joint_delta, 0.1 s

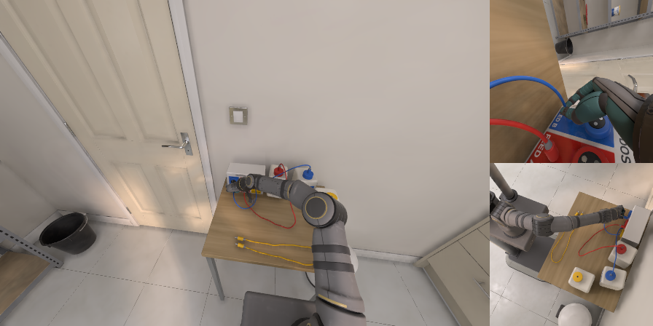R joints 7 63 48 75 -19 18 -82, 595 304 45, 53 4 -85, -8 100 0, 0, tips 16 33 103, 15 47 105, 6 37 53. Torso joints 515. Base. Camera 21 171 699, 78 10 -62, 13 -99 0

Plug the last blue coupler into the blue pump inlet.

R500518503466496511486500t500520490i503479490m500500501 B500500500
